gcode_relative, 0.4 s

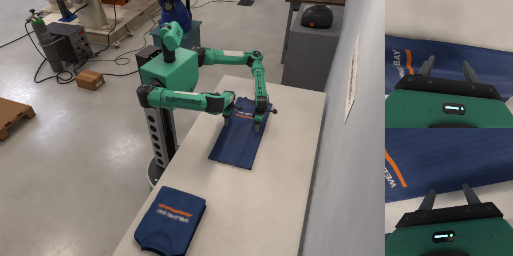R 373 165 64, 1 -1 -100, 19 -98 1, 70. L 576 219 64, 0 0 -100, 19 -98 0, 71. Base. Camera 1110 -1150 1429, -46 57 -69, 81 58 -7

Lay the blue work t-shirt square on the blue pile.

T1 G91 G1 X-1.6 Y2.2 Z-23.6
T2 G91 G1 X3.5 Y-2.1 Z-25.1
